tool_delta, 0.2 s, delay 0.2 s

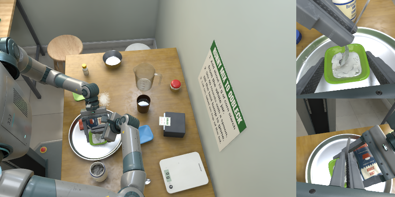R -204 1109 445, -68 72 16, 23 0 97, 5. L -196 1207 443, 15 69 -71, -98 0 -20, 95. Base. Camera 1237, 5 87 50, 100 -6 0

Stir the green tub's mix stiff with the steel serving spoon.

R508493507500500500495 L500500501500500500496
